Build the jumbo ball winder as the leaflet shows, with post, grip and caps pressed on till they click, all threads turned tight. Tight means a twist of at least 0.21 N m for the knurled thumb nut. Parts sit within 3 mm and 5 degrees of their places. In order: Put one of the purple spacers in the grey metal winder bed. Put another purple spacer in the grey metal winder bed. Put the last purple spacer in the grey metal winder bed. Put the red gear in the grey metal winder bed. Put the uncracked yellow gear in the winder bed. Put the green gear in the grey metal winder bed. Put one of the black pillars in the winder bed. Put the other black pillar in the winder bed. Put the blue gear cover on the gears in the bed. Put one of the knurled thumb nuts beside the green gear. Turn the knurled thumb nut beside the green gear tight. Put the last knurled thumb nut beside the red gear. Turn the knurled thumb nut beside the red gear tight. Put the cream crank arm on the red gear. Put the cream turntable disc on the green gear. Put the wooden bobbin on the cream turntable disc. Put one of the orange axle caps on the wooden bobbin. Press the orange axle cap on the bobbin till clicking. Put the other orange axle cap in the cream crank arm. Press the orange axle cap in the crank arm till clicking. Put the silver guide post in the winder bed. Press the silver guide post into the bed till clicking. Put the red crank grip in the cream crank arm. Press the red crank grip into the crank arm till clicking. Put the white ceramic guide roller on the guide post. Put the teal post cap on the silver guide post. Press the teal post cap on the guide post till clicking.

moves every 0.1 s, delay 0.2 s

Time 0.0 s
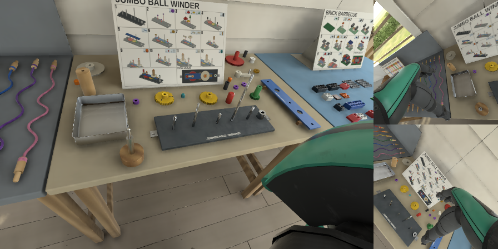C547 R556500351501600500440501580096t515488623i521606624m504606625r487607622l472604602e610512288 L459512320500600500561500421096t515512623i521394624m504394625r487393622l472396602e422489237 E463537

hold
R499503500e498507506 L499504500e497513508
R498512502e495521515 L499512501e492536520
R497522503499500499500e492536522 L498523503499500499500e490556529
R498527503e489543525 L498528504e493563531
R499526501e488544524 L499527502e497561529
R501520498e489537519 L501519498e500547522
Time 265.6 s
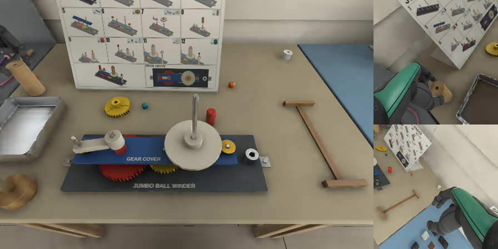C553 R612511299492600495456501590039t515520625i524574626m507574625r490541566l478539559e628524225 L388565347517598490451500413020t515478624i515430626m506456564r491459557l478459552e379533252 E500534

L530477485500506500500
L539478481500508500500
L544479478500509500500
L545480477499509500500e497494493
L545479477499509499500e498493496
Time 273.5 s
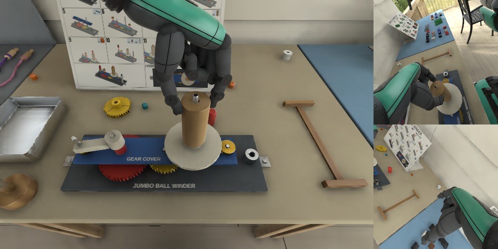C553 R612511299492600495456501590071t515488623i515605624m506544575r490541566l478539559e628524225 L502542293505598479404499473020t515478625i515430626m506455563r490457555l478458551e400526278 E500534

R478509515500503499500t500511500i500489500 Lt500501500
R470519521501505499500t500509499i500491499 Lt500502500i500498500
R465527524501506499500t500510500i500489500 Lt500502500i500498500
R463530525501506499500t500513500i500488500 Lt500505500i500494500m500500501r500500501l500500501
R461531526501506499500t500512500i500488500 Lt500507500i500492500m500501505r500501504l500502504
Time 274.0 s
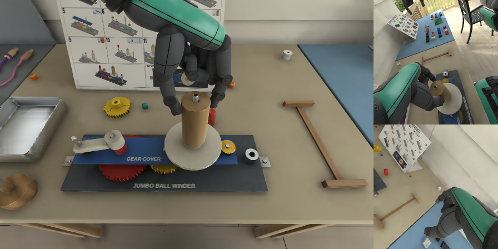C553 R603517306493600495460501592043t515506624i515585625m506544575r490541566l478539559e628524226 L502543293505598479404499473024t514480625i515428626m506455563r490457555l478458551e400526278 E500534

R461532527501507499500t500510500i500495500 L499498500t500505500m500502507r500503505l501503504
R461532527501507499500t500508500i500495500 L499491500500499500500m500501507r500502506l501501503
R461532526501507499500t500499500i500496500 L499481500500498500500t501500500m500500506l501502503
R461531526501506499500t501504499i501490499m500500498r500500498l501500499 L495469500501495500500l501502503
R461532526501506499500t500500499i500499500m500500499r500499500l501500500 L488462500501493500500r500500502l501501503
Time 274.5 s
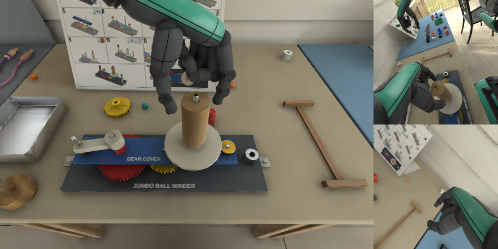C553 R584532319495600497470502596021t515522625i515573625m506544574r490541566l478539559e627524231 L501541293505598479404499472033t514486625i515420626m506457571r490460561l478460555e400525277 E500534

R461532526501507499500t500507499i500495499r500500499e493494529 L474463501501490501500m500500501r500500502
R461532526501507498500t500501500i500503500m500500501r500500501e490493531 L461469502501490501500r500500502
R461530527501507498500i500502500l500500501 L451478503501489500500r500500502l500500501
R460532527501506499500 L447486503501489500500l500500501e467501466
R461532527501507499500 L446491504501489501500e468502463
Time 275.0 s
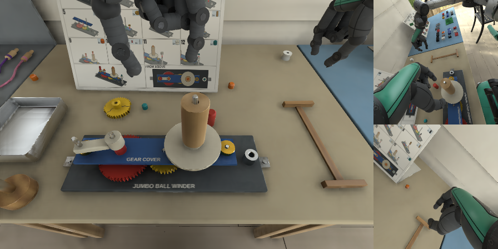C553 R564549332497600498481502598016t515525624i515568625m506544574r490540565l479539559e624522244 L490524294507598482409499459033t515486625i515420626m506457574r490460565l479461558e396519273 E500534

R462532527501507498500 L446491503501490502500
R462531526501507498500e474499539 L446492503501490501500
R462531526501506499500e472500537 L446492503501490501500
R466528523502506499500 L445492503501489501500
R471527520501505499500 L446493503501489502500
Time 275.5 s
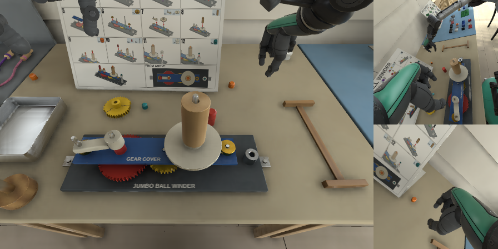C553 R545564345499600498493502600018t515524624i515570625m506544574r490540566l479539560e613521264 L463520295510598485418500442033t515486625i515420626m506457574r490460566l479461559e381520254 E500534

R480522515501504499500 L446492504501489502500
R488519509 L447492504501490502500
R495511504 L446491503501490502500
L446491503501489502500
L446492503501489502500
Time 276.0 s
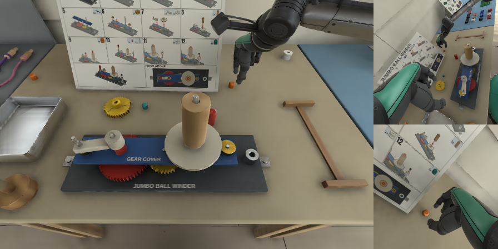C553 R534575353500600499499501600018t515524624i515570625m506544574r490540566l479539560e602524276 L438516296511599489429500429033t515486625i515420626m506457574r490460566l479461559e374523237 E500534

L447492503501489501500
L447492503501490502500
L447492504501490502500
L448494504500490502500
L451495503500490502500
